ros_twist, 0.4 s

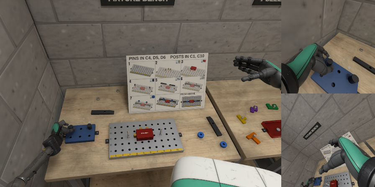R 522 -196 505, 12 98 -17, 99 -12 4, 96, tips 15 -12 123, 21 106 124, 4 106 125, -13 107 122, -28 104 102. L 514 553 49, 62 -36 -70, -50 -87 0, 23, tips 15 -20 124, 15 -72 126, 7 -44 74, -10 -40 66, -22 -39 59. Base. Camera -17 164 888, 70 1 -71, 5 -100 4

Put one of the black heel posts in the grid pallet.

right_twist: {linear: {x: 0.000, y: 0.000, z: 0.000}, angular: {x: 0.00, y: 0.00, z: 0.00}}
right_gripper: {position: 0.096}
right_thumb: {thumb_x: 0.000, thumb_y: 0.000, thumb_z: 0.000}
right_index: {index_x: 0.000, index_y: 0.000, index_z: 0.000}
right_middle: {middle_x: 0.000, middle_y: 0.000, middle_z: 0.000}
right_ring: {ring_x: 0.000, ring_y: 0.000, ring_z: 0.000}
right_little: {little_x: 0.000, little_y: 0.000, little_z: 0.000}
left_twist: {linear: {x: 0.001, y: -0.001, z: -0.003}, angular: {x: 0.08, y: 0.17, z: 0.01}}
left_gripper: {position: 0.023}
left_thumb: {thumb_x: 0.000, thumb_y: 0.000, thumb_z: 0.000}
left_index: {index_x: 0.000, index_y: 0.000, index_z: 0.000}
left_middle: {middle_x: 0.000, middle_y: 0.000, middle_z: 0.000}
left_ring: {ring_x: 0.000, ring_y: 0.000, ring_z: 0.000}
left_little: {little_x: 0.000, little_y: 0.000, little_z: 0.000}
cmd_vel: {linear: {x: 0.000, y: 0.000}, angular: {z: 0.000}}
